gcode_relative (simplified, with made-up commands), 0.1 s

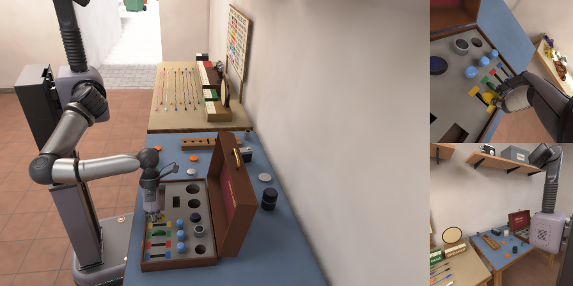R 223 -508 93, 7 20 -98, -23 -95 -21, 4, tips 13 30 104, 19 46 105, 5 46 105, -8 36 47. Base. Camera 153 -1141 803, 32 77 -56, 93 -36 4

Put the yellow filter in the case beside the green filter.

G91 G1 X0.6 Y0.4 Z-0.5 A0.0 B0.0 C0.0 S0.0
